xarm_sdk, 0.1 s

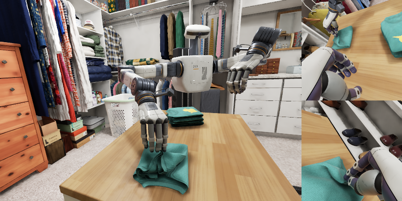R 636 -557 61, 28 -5 -96, 96 -6 28, 0, tips 14 48 122, 22 51 126, 4 47 125, -12 47 122, -28 49 109. L 574 -183 184, 0 0 -100, 3 100 0, 28, tips 15 -26 124, 21 -69 126, 4 -69 125, -12 -68 121, -28 -71 109. Base. Camera 964 -697 282, -92 33 -22, 35 94 -5
right.set_servo_cartesian([635.9, -557.1, 60.7, 163.8, 2.0, 85.9])
right.set_gripper_position(0)
right.move_thumb(13.8, 48.0, 122.2)
right.move_index(22.4, 51.2, 125.9)
right.move_middle(4.1, 46.6, 125.0)
right.move_ring(-12.5, 47.0, 122.0)
right.move_little(-27.8, 49.0, 109.2)
left.set_servo_cartesian([574.5, -182.6, 184.5, 179.9, 0.0, 178.4])
left.set_gripper_position(249)
left.move_thumb(15.4, -25.5, 124.3)
left.move_index(20.8, -68.6, 125.5)
left.move_middle(3.9, -68.7, 125.3)
left.move_ring(-12.4, -68.5, 121.4)
left.move_little(-27.6, -70.7, 109.2)
base.move(0.0, 0.0, 0.0)

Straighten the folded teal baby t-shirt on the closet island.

right.set_servo_cartesian([642.9, -555.1, 67.2, 166.0, 3.1, 86.4])
right.move_thumb(21.8, 84.2, 98.3)
right.move_index(18.1, 25.0, 111.9)
right.move_middle(5.0, 34.7, 118.0)
right.move_ring(-12.5, 46.9, 122.0)
right.move_little(-27.8, 49.5, 109.1)
left.move_thumb(15.3, -25.6, 124.3)
left.move_index(20.8, -69.2, 125.6)
left.move_ring(-12.4, -68.6, 121.4)
left.move_little(-27.6, -70.4, 108.8)
